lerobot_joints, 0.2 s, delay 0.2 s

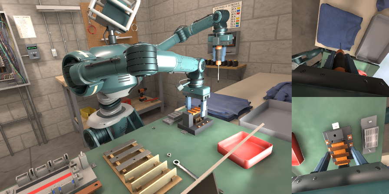R joints 100 0 -104 86 -79 77 12, 407 80 76, 0 -1 -100, -95 31 0, 65. L joints 138 62 -121 95 112 -101 104, 431 371 267, 0 0 -100, 97 -24 0, 33. Torso joints 374. Base. Camera 643 -582 401, -58 75 -33, 81 58 -10
{"right_j1.pos": 99.8, "right_j2.pos": -0.2, "right_j3.pos": -103.9, "right_j4.pos": 86.0, "right_j5.pos": -78.8, "right_j6.pos": 77.4, "right_j7.pos": 11.6, "right_grip.pos": 59, "left_j1.pos": 138.2, "left_j2.pos": 62.1, "left_j3.pos": -121.5, "left_j4.pos": 94.5, "left_j5.pos": 112.0, "left_j6.pos": -100.8, "left_j7.pos": 104.3, "left_grip.pos": 30, "t1.pos": 374.3, "forward.pos": 0.0, "left.pos": 0.0, "turn_left.pos": 0.0}

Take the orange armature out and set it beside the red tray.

{"right_j1.pos": 99.9, "right_j2.pos": -0.1, "right_j3.pos": -103.8, "right_j4.pos": 86.4, "right_j5.pos": -79.0, "right_j6.pos": 77.1, "right_j7.pos": 11.8, "right_grip.pos": 22, "left_j1.pos": 138.2, "left_j2.pos": 62.1, "left_j3.pos": -121.4, "left_j4.pos": 94.5, "left_j5.pos": 112.0, "left_j6.pos": -100.8, "left_j7.pos": 104.3, "left_grip.pos": 0, "t1.pos": 374.3, "forward.pos": -0.1, "left.pos": -0.1, "turn_left.pos": 0.0}
